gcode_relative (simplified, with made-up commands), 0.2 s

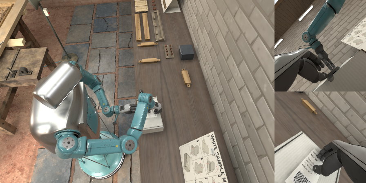R 525 5 935, -27 2 -96, 96 -3 -27, 26, tips 15 26 124, 21 67 125, 4 68 125. L 434 25 945, 89 -10 -45, -45 5 -89, 17, tips 14 -30 125, 21 -61 126, 4 -62 126. Base. Camera 389 -546 2058, 5 55 -83, 98 -17 -6

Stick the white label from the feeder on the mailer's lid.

T1 G91 G1 X-0.1 Y-0.3 Z1.5 A0.0 B0.0 C0.0 S30.8
T2 G91 G1 X-1.4 Y36.0 Z4.1 A0.0 B0.0 C0.0 S15.5
